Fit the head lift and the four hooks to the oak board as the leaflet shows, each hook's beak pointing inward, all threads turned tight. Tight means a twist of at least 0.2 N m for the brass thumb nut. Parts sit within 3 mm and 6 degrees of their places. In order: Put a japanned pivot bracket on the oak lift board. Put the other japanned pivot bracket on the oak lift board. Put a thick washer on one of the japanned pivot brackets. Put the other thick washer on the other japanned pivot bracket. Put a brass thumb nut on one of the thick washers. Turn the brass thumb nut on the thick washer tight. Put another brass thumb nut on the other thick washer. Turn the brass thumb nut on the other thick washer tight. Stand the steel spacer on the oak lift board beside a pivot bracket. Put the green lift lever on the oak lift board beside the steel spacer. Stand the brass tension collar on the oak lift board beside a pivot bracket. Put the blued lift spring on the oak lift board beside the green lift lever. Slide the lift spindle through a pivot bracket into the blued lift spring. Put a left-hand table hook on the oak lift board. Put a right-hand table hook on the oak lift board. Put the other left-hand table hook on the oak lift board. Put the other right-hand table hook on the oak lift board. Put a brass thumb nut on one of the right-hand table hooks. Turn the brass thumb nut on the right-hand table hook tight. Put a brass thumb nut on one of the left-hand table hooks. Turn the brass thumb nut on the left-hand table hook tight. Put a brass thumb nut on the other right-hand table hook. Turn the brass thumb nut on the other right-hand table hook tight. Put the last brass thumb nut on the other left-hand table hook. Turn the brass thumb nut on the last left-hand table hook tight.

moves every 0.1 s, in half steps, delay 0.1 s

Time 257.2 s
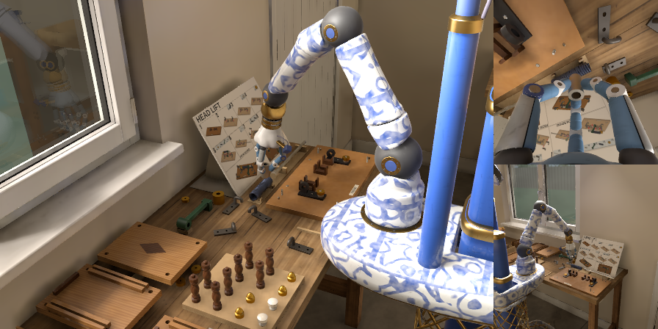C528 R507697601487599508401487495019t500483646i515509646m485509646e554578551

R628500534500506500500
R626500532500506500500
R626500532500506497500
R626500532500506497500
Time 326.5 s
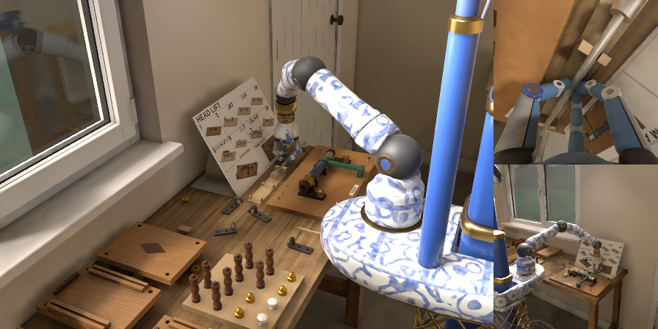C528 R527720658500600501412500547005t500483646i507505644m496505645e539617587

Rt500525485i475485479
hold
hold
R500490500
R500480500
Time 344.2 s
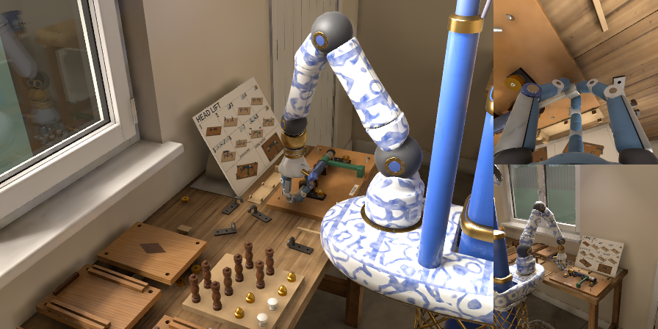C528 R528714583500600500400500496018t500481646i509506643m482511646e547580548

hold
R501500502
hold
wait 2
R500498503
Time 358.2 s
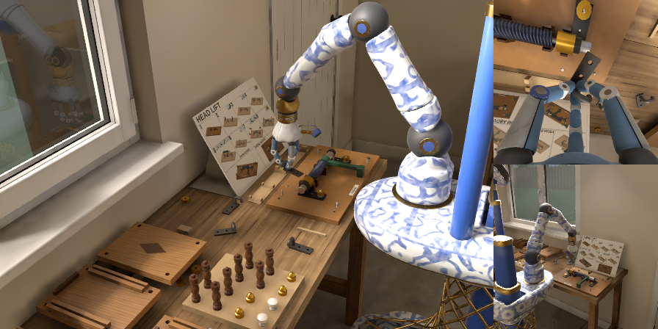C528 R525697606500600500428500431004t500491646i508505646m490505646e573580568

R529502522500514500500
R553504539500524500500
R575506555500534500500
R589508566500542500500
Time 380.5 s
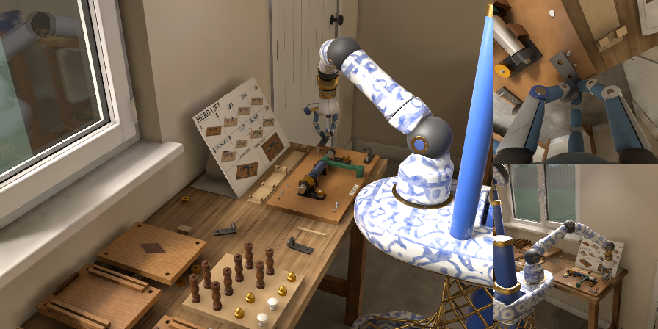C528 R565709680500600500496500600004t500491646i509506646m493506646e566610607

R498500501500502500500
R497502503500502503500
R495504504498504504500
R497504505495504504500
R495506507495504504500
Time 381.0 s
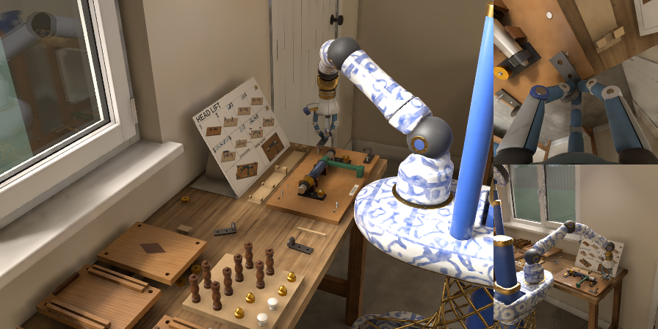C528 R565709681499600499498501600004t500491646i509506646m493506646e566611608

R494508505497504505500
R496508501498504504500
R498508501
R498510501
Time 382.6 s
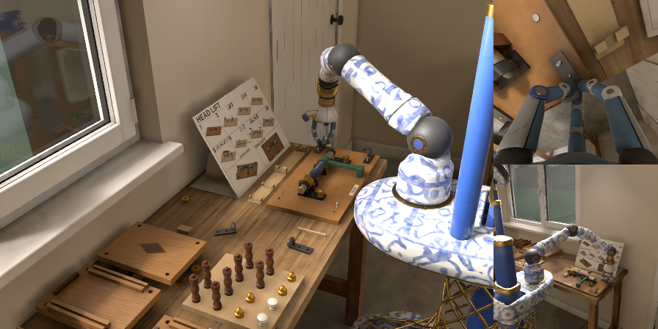C528 R563718682495600496501504600004t500491645i509506646m493506646e567617612

Rt501523485
Rt501516491i481489488m520488486
Rt500504498i495497498m505497497
Rt500499500i501500500m499500500
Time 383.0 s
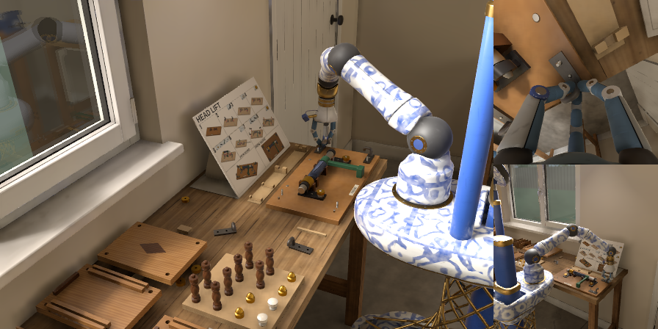C528 R563717682495600496501504600004t500490646i510506646m493506646e567617612

Rt500499500i501501500m499501500
Rt500499499i501501499m499501499
Rt500499499i501501499m499501499
Rt500493500i506504500m493504500
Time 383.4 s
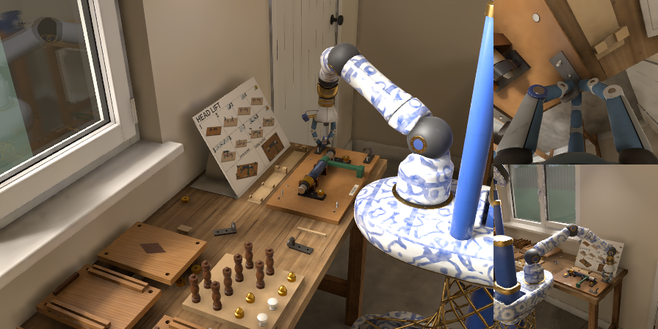C528 R563718682495600496501504600009t500488646i512507646m491507646e567617612

R500500500t500492500
Rt500494501i504502501m494502501
hold
hold
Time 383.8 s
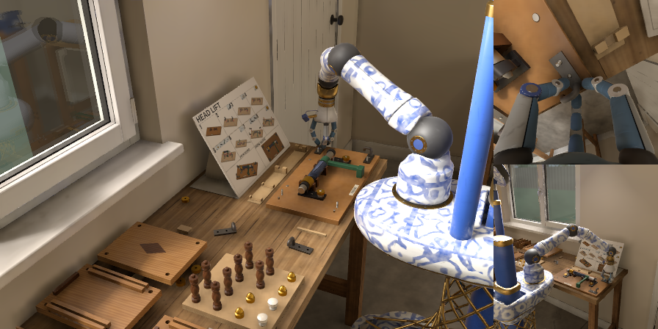C528 R563718682495600496501504600023t500480646i517510646m484510646e567617612

hold
R500490500
R500478497
R497460490
R494444477500498500500t500499500i501500500m498501500
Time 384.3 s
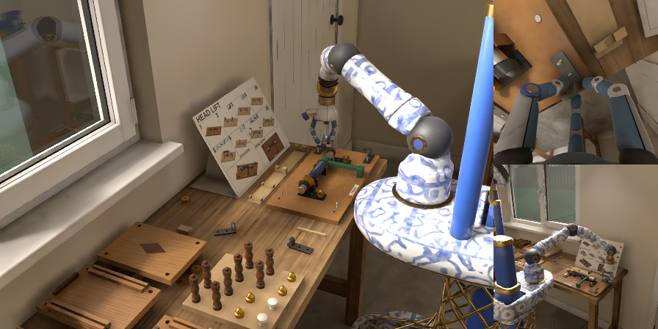C528 R563715682495600496501504600024t500480647i517510647m483510646e567615612

R486442449502494499500e485446448
R478452424502492499500m499500500
R469472398499490498500
R467488382499488498500
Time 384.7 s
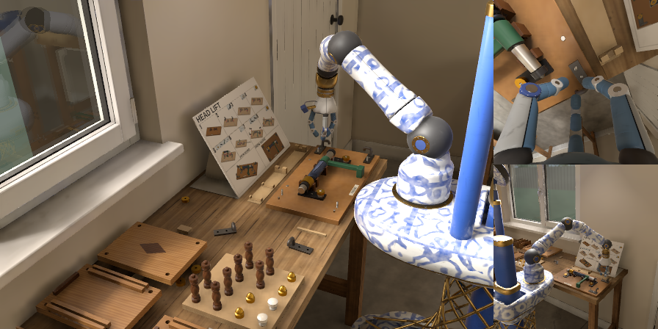C528 R561705674495600497498503600026t500479647i518510647m482511646e565604601

R466496375502488499500
R463500372502488499500
R463500372499486498500e501458413
R463500372499486498500
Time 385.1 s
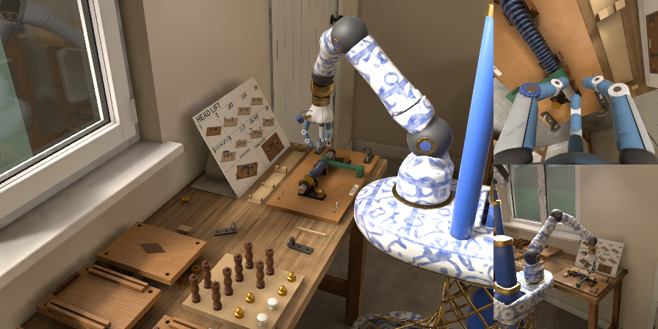C528 R554702648496600498490501599026t500479647i518510647m482510646e565590582

R463502372499488498500
R465500370499488498500
R466500372500486497500
R464500373500486497500
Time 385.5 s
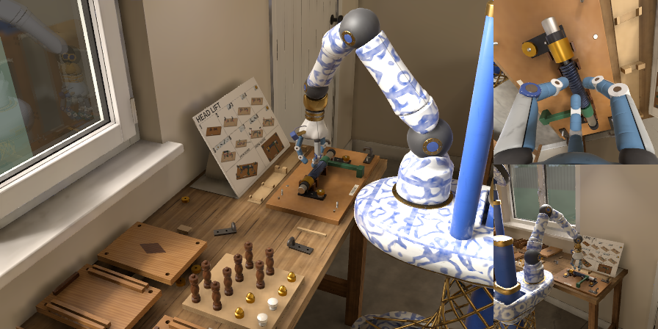C528 R545702616497600498479501598026t500479647i518510647m482510646e568582563

R463500375499488498500
R464500373499488498500e521490435
R464500373499488498500e520494436
R464500373499486498500e518496441
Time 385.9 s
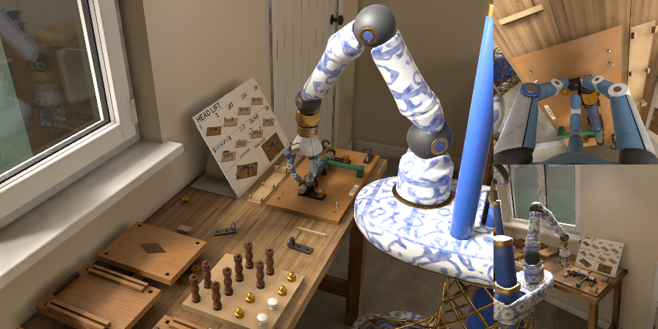C528 R537703588499600499469500595026t500479647i518510647m482510646e573578548

R466500375500486500500
R466500375500488500500
R467504379499488498500
R469512388499488498500
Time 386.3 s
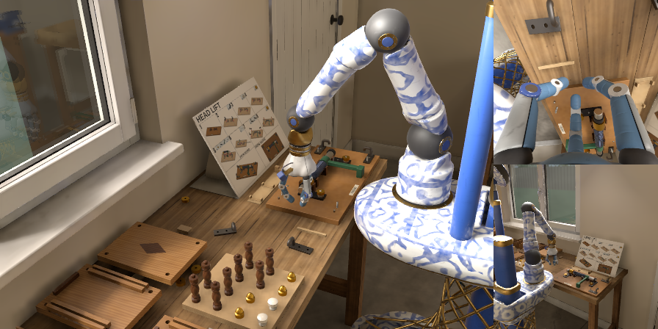C528 R530703560499600500460499592026t500479647i518510647m482510646e577578535

R477526413500490500500
R484534440498494501500
R490532469
R495524491
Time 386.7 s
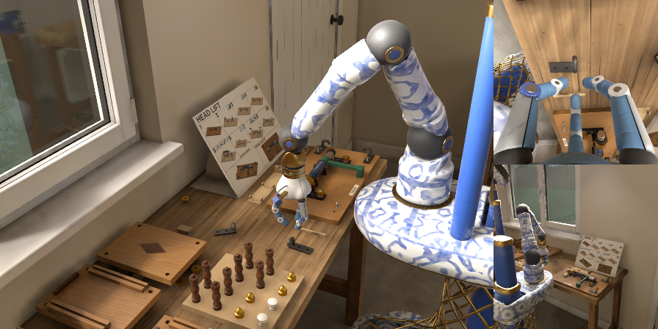C528 R524708541500600501454499589026t500479647i518510647m482510646e574582526

R500512500
hold
R500500500
hold
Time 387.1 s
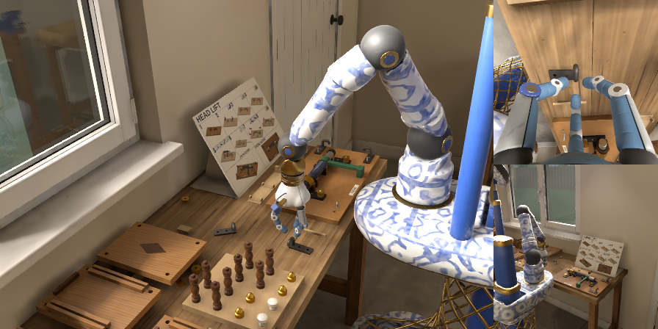C528 R524711539500600500454500589026t500479647i518510647m482510646e572584525

hold
hold
R501504502
R501508502500498500500
R501518504
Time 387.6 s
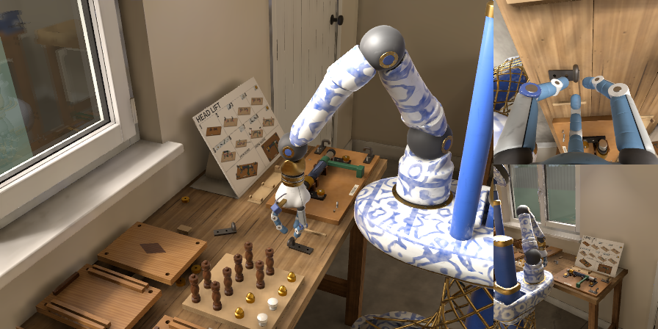C528 R524712539500600500453500588026t500479647i518510647m482510646e571584525

R501528504
R500534503
R501532502
R501524502
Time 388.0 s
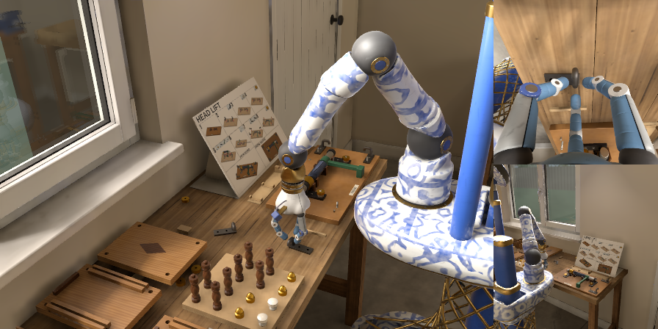C528 R524717540500600500453500588026t500479647i518510647m482510646e567587525

R500514500
hold
R500502500
Rt500503500i497498500m502499500
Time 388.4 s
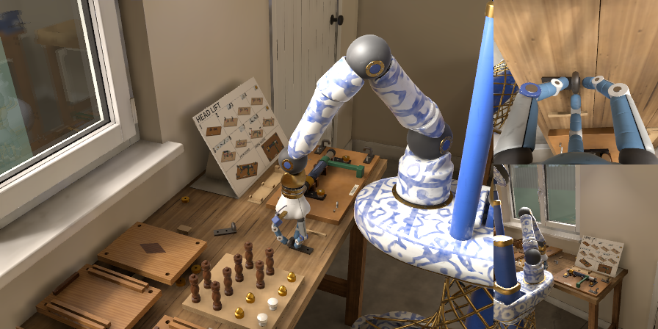C528 R524721540500600500453500588026t500479647i518510647m482510646e564589525

Rt500505500i495497500m504498500
Rt500505500m504498500
Rt500505500i495497500m504498500
Rt500505500i495497500m504498500
Rt500505500i495497500m504498500
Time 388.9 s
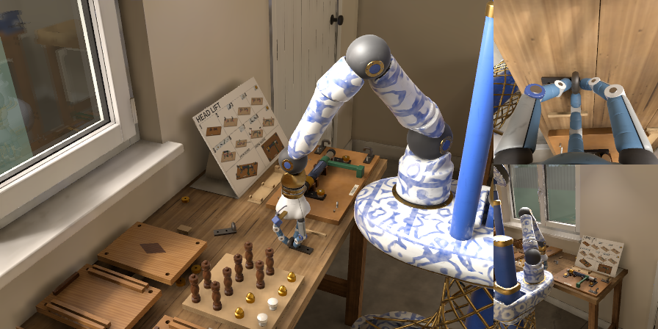C528 R524721540500600500453500588015t500484647i513507647m486508646e564589525

Rt500505500i495497500m504497500
Rt500500499i499499499m504497500
Rt500499499m502499500
Rt500511495i486492492m511494493
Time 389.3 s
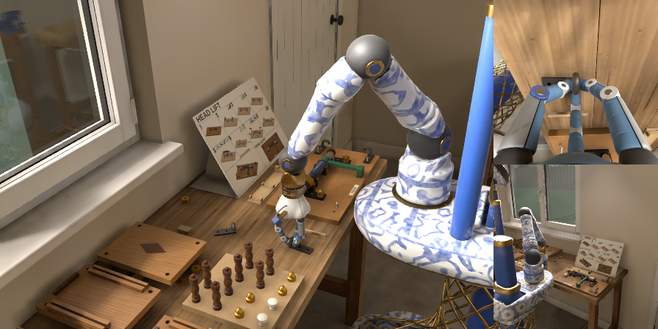C528 R524721540500600500453500588008t500488647i510506648m489506647e564589525

Rt500520490i477487484m519489486
Rt500520489i476486483m521488484
hold
Rt500518490m520488485
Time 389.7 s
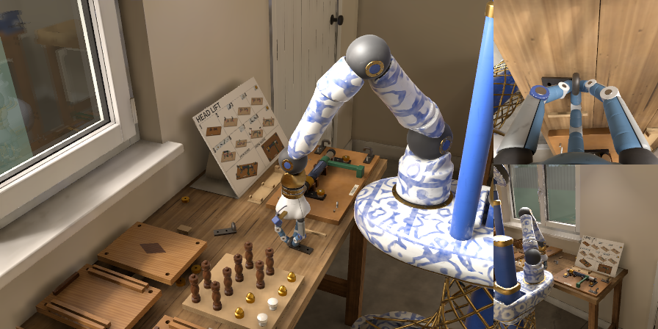C528 R524721540500600500453500588004t500490646i508505647m491505646e564589525

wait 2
R500490500
R500480503500498500500
R499470514500488500500e515486503
R495464528500474500500
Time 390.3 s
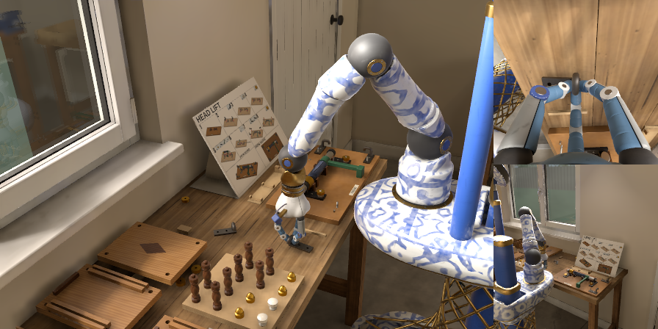C528 R524719540500600500452500588004t500490646i508505647m491505646e566588526

R488466551500454500500t500521488i475484481m523486483
R483472574502434499500t500523486i473482478m525485480
R479478588502420499500t500525484i470481474m528483476
R477482597500414500500
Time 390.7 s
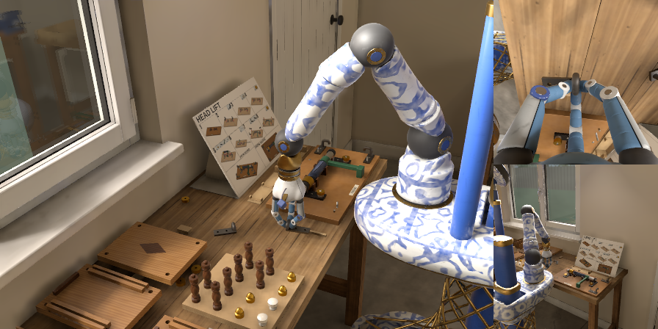C528 R522712551500600500426500567004t500490646i508505647m491505646e567584533

R478482602500410500500
R477482600501410502500
R476484599501410502500
R477488595503414500500
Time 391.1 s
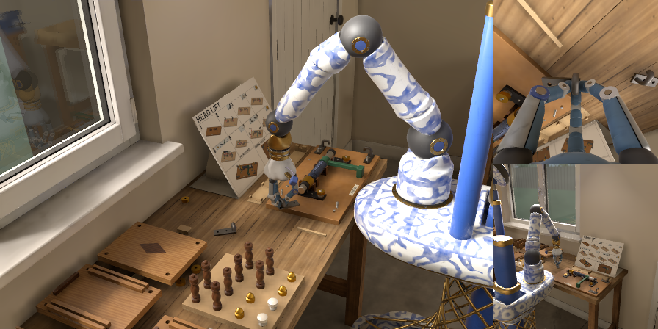C528 R517708572500600500400500506004t500490646i508505646m491505646e564583550

R483496579502428499500
R486504558500446500500e487516537
R493510535501468502500
R497510515501486502500
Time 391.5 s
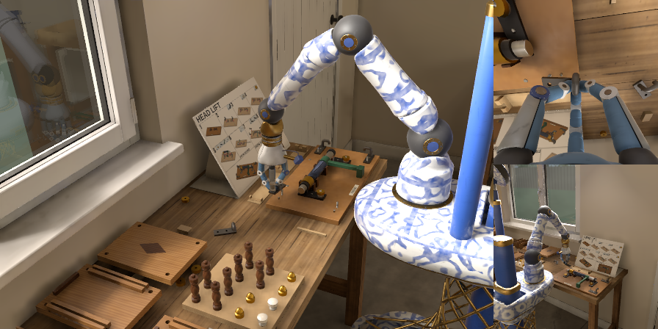C528 R512708590501600499412500453004t500490646i508505646m491505646e562586562

Ri471481475
R500502500
R500500500
hold
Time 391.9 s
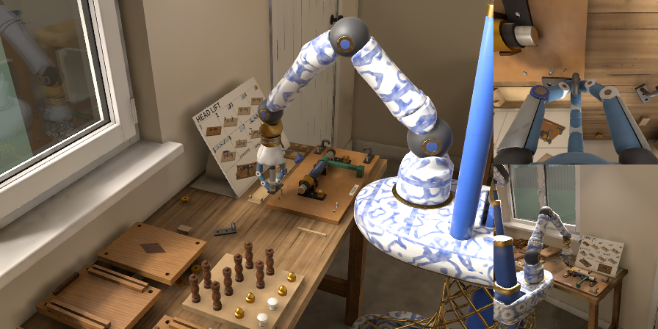C528 R512709592500600500415500447004t500490646i508505646m491505646e561587564

hold
R503500497502498499500
R506500495500496497500
R507502496500498497500
R509502495502498496500
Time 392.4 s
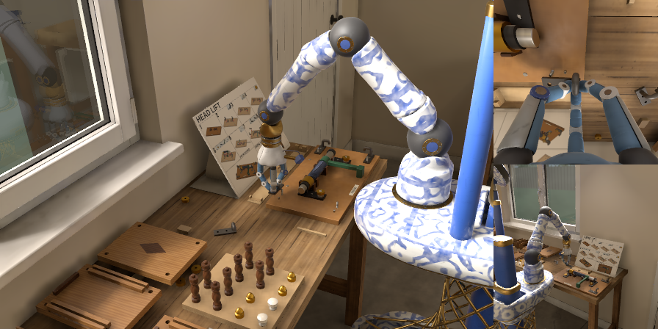C528 R513709591501600500416501446004t500490646i508505646m491505646e561587563

R508504494501496494500
R506506495
R504508499
R504508499502498499500
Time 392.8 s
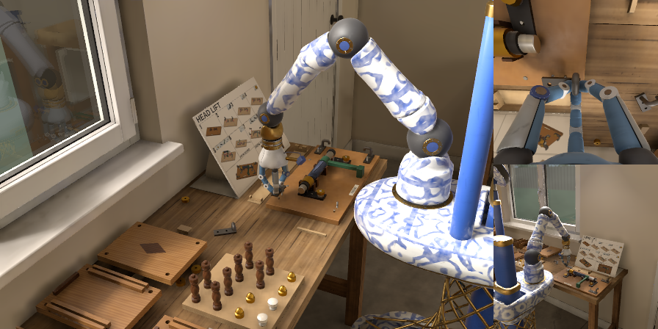C528 R515711590504600500417503444004t500490646i508505646m491505646e560588562

R502510499
R500510500
R501510502i472480475
R501510502
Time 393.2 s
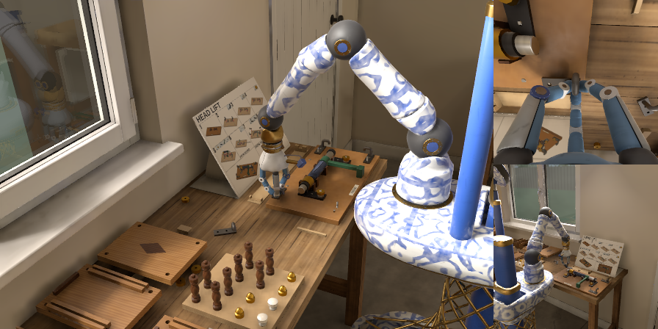C528 R515713590505600501417504444004t500490646i508505646m491505646e559589563

R500510500
R500510500
R500510500
R500510500
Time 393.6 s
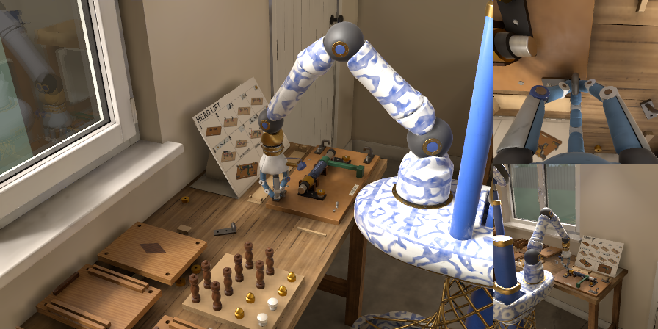C528 R515715590504600501417504444004t500490646i508505646m491505646e557590563

R500508500
R500504500
hold
hold
Rt500515492i483488488m517490488
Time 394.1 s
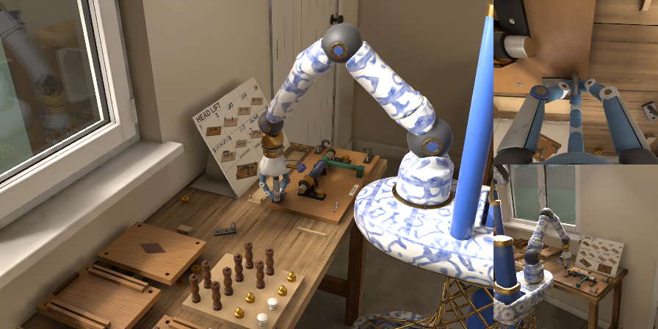C528 R515717590504600501417504444004t500490646i508505646m492505646e556591564

Rt500501499i498499499m502499499
Rt500499500i501500500m499500500
Rt500499500i501500500m499501500
Rt500499499i501501499m499501499
Rt500498499i502501499m498501499
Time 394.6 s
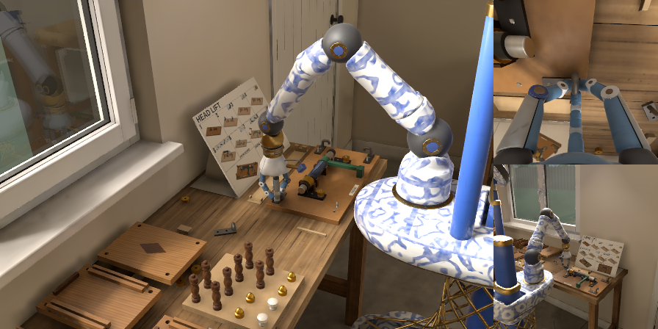C528 R515717590504600501417504444009t500487647i510506647m490506646e557591564

Rt500492499i508504499m493504500
Rt500493500i507504500m493504501
Rm495502501
Rt500499501
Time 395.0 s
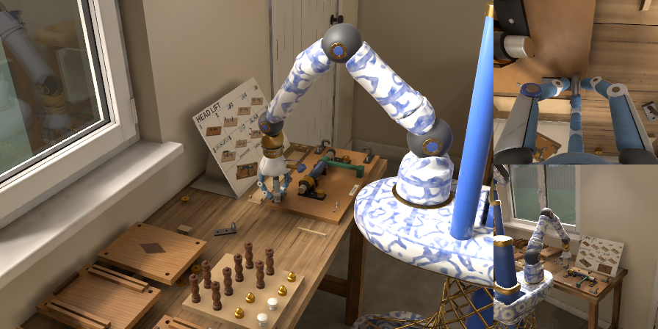C528 R515717590505600501417504444023t500480646i517509646m484510646e556591564

hold
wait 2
R500492500
R500480500500502500500
R496462495500512500500
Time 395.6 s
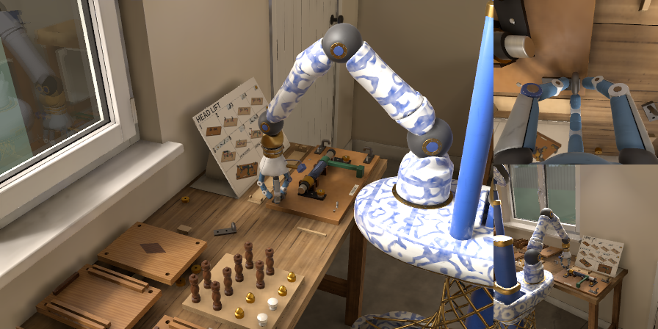C528 R515717590504600501417504444024t500480647i518510646m483509646e557591563

R489448491500526500500
R482446484501548502500
R475454476501568502500t500499499m499501500
R470472470501582502500
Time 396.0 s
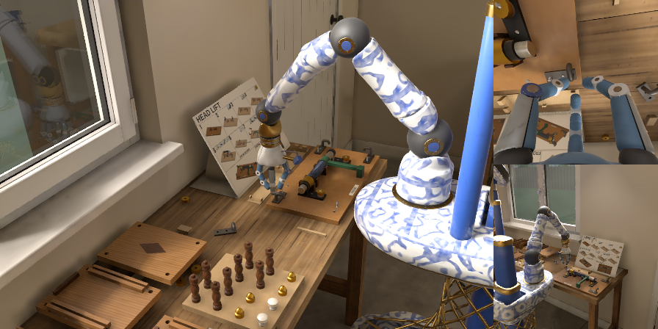C528 R513707589504600501407504462024t500480647i518510646m483509646e561587559

R466488469503588500500t500499500
R465496467503592500500e477518454
R466498469501592502500e479520453
R466500469503592503500
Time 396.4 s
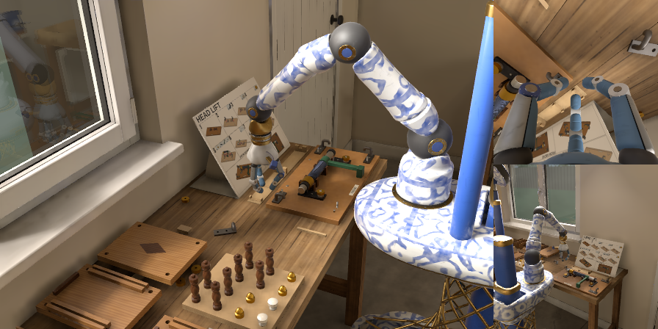C528 R505703582504600501404503527026t500479647i518510646m482510646e558588550

R464500470503592503500
R465500467501592502500
R466500469501592502500
R466500469501592502500
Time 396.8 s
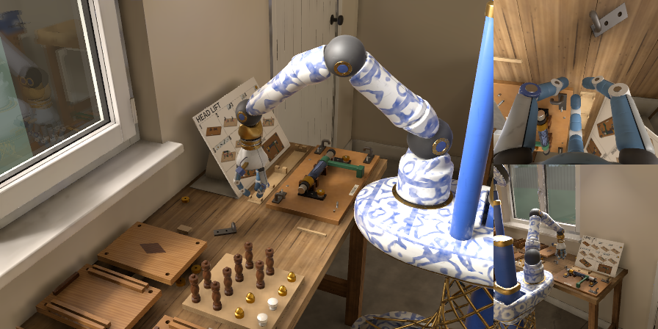C528 R497702575503600500444501583026t500479647i518510646m482510646e554593541

R466500469500592503500
R465500467500592503500
R466502469501592502500e484534456
R467508470501590502500e483538457
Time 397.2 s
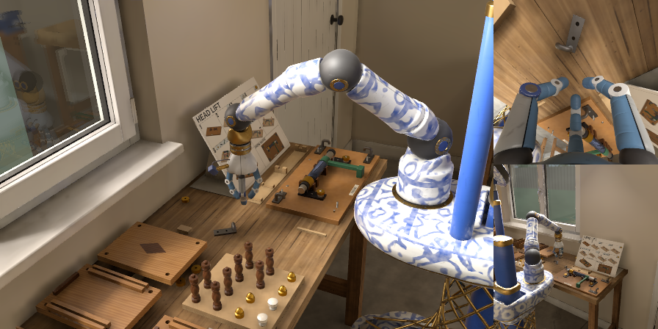C528 R490702568501600500512500599026t500479647i518510646m482510646e550599533

R470516470501584502500e483538467
R475526476498568501500e484538477
R480534483498550501500
R489532491501528502500
